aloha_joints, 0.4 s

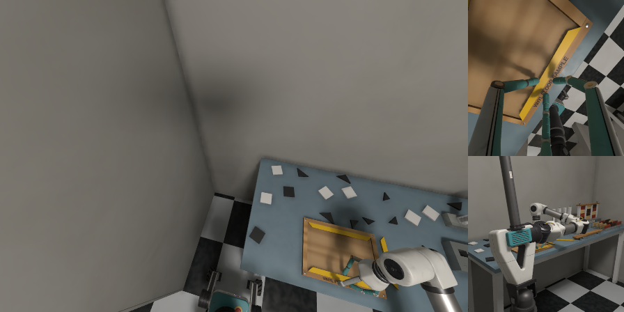R joints 133 98 -103 120 -81 113 25, 341 -424 37, -16 1 -99, -99 1 16, 34, tips 0 -24 199, 20 12 199, -21 12 200. Torso joints 161. Base. Camera 277 6 861, 54 13 -83, 23 -97 -1
[2.329, 1.706, -1.797, 2.091, -1.422, 1.970, 0.442, 0.20, 0.000, -0.024, 0.199, 0.020, 0.012, 0.199, -0.021, 0.012, 0.200, 0.161, 0.000, 0.000, 0.000]

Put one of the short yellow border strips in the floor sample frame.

[2.307, 1.689, -1.747, 1.884, -1.472, 1.991, 0.657, 0.22, 0.000, -0.026, 0.199, 0.022, 0.013, 0.199, -0.023, 0.013, 0.200, 0.161, 0.000, 0.000, 0.000]
